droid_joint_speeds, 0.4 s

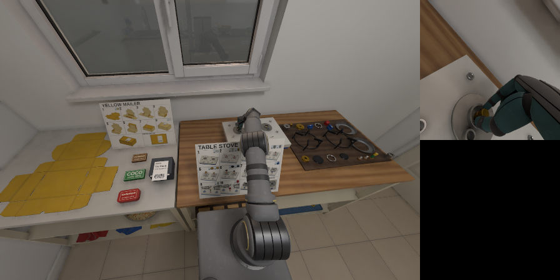R joints 5 67 -22 51 50 34 -45, 693 -119 89, 0 0 -100, 100 5 0, 7, tips 14 25 105, 13 52 106, 5 38 58. Torso joints 583. Base. Head -6 49. Camera 18 151 753, 66 -7 -75, -10 -100 0

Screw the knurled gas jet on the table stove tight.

[0.00, 0.00, 0.00, 0.00, 0.00, 0.00, 0.00, 0.96, -0.030, 0.014, 0.000, 0.030, -0.014, -0.001, 0.000, 0.000, 0.000, 0.000, 0.000, 0.000, 0.000, 0.00, 0.00]
